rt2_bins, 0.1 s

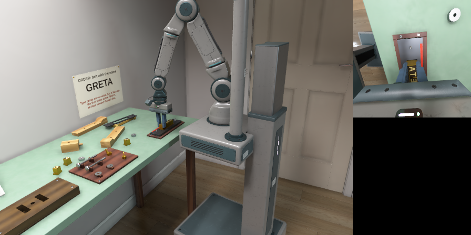R 340 141 42, 0 0 -100, 99 12 0, 19. Base. Camera -496 1050 545, 59 -73 -35, -79 -62 -4

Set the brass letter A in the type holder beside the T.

0 128 128 126 128 128 128 254 128 128 128
